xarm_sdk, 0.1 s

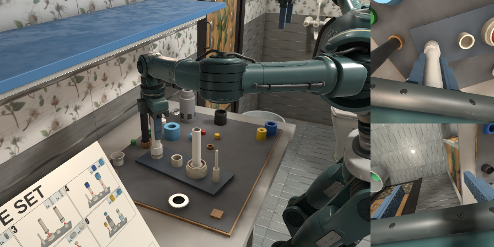R 309 -298 1191, 0 0 -100, 0 100 0, 110. L 538 282 952, -1 -1 -100, -78 62 0, 25. Base. Camera 67 1016 1427, 40 -79 -46, -89 -45 -1
right.set_servo_cartesian([309.3, -297.8, 1190.6, 180.0, 0.0, 180.0])
right.set_gripper_position(850)
left.set_servo_cartesian([537.9, 281.9, 952.0, 180.0, -0.6, -128.6])
left.set_gripper_position(195)
base.move(0.0, 0.0, 0.0)

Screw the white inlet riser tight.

right.set_servo_cartesian([309.1, -297.7, 1190.7, 180.0, 0.0, 180.0])
left.set_servo_cartesian([537.6, 282.8, 952.0, 179.9, -0.6, -137.7])
left.set_gripper_position(140)
